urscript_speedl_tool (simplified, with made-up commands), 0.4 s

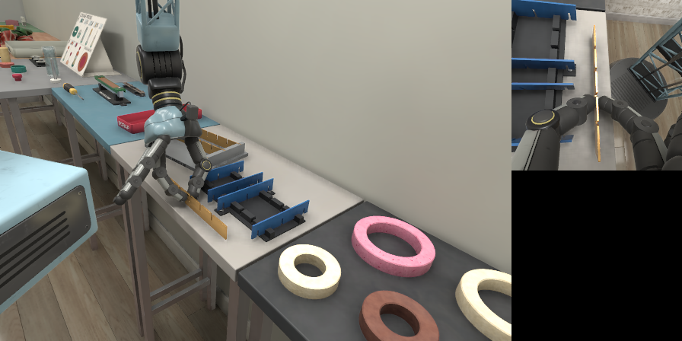R -116 351 564, 29 80 -53, -80 -10 -59, 1, tips 0 -13 176, 30 125 157, 0 11 178, -30 122 159. Camera 1262, 4 46 89, 100 -8 0

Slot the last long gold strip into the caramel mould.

speedl(in_tool([0.013, 0.002, -0.019, 0.00, 0.00, 0.00]), a=5)
rq_move(255)
set_thumb([0.000, 0.028, -0.017])
set_index([0.000, -0.016, 0.015])
set_middle([0.000, -0.049, -0.028])
set_ring([0.000, -0.020, 0.017])
